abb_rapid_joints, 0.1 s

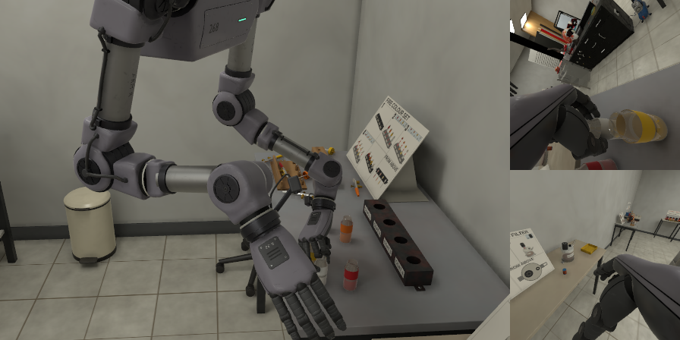R joints -23 2 123 -14 -58 63, 389 -301 317, 36 30 -88, 65 -76 0, 96, tips 15 -12 123, 26 105 124, 5 106 125, -16 106 122, -40 102 103. L joints -16 2 84 50 -68 -139, 265 154 61, 42 -16 -89, 36 93 0, 36, tips 15 -21 124, 23 -72 125, 5 -71 125, -11 -40 67, -27 -38 60. Torso joints 785. Base. Camera 549 -909 826, -37 83 -42, 91 41 1
T_ROB_R: MoveAbsJ [-22.9,1.5,123.4,-14.1,-57.7,63.3], vmax, fine, tool0;
T_ROB_R: g_MoveTo 96.0;
T_ROB_R: Set_thumb [15.0,-12.1,123.1];
T_ROB_R: Set_index [25.9,105.5,124.4];
T_ROB_R: Set_middle [5.0,106.4,125.3];
T_ROB_R: Set_ring [-16.1,106.2,121.7];
T_ROB_R: Set_little [-39.7,102.0,103.2];
T_ROB_L: MoveAbsJ [-15.9,2.0,84.1,50.3,-67.9,-139.3], vmax, fine, tool0;
T_ROB_L: g_MoveTo 35.5;
T_ROB_L: Set_thumb [15.2,-21.2,124.4];
T_ROB_L: Set_index [22.8,-72.5,124.9];
T_ROB_L: Set_middle [5.0,-71.0,125.3];
T_ROB_L: Set_ring [-11.3,-39.9,66.6];
T_ROB_L: Set_little [-27.0,-37.6,60.1];
Set_torso [785.1];
Set_base [0.0,0.0,0.0];

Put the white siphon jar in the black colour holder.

T_ROB_R: Set_thumb [15.0,-12.0,123.1];
T_ROB_R: Set_index [25.9,105.4,124.4];
T_ROB_R: Set_ring [-16.1,106.2,121.8];
T_ROB_L: g_MoveTo 28.2;
T_ROB_L: Set_thumb [15.2,-25.1,124.4];
T_ROB_L: Set_index [22.8,-68.5,124.9];
T_ROB_L: Set_middle [5.0,-66.0,125.3];
T_ROB_L: Set_ring [-11.3,-40.2,67.0];
T_ROB_L: Set_little [-27.0,-38.4,59.6];
Set_base [0.0,0.1,0.0];
